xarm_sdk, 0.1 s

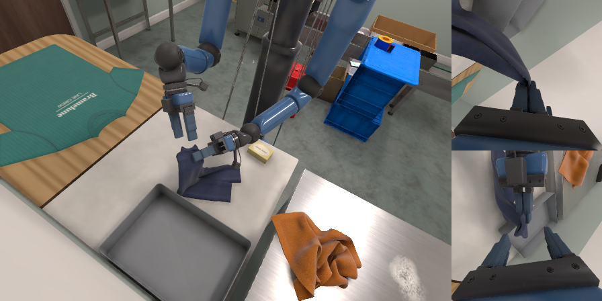R 572 -39 255, 39 50 -78, 18 78 60, 70. L 583 7 190, 90 -44 4, 22 52 83, 8. Base. Camera 932 242 800, -56 -22 -80, -50 86 11
right.set_servo_cartesian([571.9, -39.1, 255.1, 142.5, 12.2, 157.5])
right.set_gripper_position(633)
left.set_servo_cartesian([582.9, 7.4, 190.0, 87.1, 34.3, 62.4])
left.set_gripper_position(69)
base.move(0.0, 0.0, 0.0)

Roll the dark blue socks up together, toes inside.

right.set_servo_cartesian([588.1, -38.6, 258.4, 146.5, 5.7, 159.6])
right.set_gripper_position(775)
left.set_servo_cartesian([584.1, 8.2, 190.0, 89.0, 9.2, 62.6])
left.set_gripper_position(0)
